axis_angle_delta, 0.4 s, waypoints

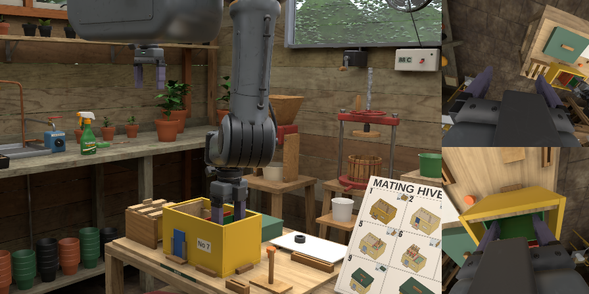R 254 -29 920, 0 0 -100, -100 10 0, 71. L 432 456 1264, 0 0 -100, 0 -100 0, 94. Base. Camera -721 -776 1338, 77 61 -17, 62 -78 1

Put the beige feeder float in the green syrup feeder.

right position: -0.1 -0.6 4.1; gripper: 6.8
